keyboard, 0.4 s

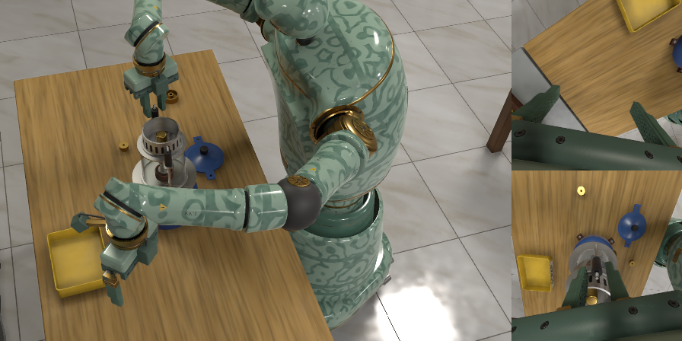R -178 1086 1129, 1 100 1, 78 -1 62, 28. L -169 1072 679, 0 100 2, 42 -2 91, 110. Base. Camera 1361, 4 75 66, 100 -5 0

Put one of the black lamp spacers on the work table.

R> f12
